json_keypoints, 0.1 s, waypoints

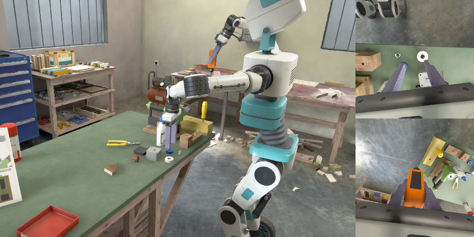R 428 -194 1166, 42 7 -91, -17 99 0, 42. L 395 317 828, 0 0 -100, -13 99 0, 58. Base. Camera -213 1430 1429, 43 -83 -35, -88 -48 5
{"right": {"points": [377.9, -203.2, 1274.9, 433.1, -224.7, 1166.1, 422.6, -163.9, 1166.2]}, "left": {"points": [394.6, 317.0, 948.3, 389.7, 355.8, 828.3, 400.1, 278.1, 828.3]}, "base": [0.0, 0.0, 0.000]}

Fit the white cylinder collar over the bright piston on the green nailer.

{"right": {"points": [377.5, -202.1, 1275.4, 431.5, -219.8, 1166.6, 423.3, -168.6, 1166.6]}, "left": {"points": [383.0, 347.1, 912.3, 377.6, 385.9, 792.3, 389.2, 308.3, 792.3]}, "base": [-0.1, 0.0, 0.000]}
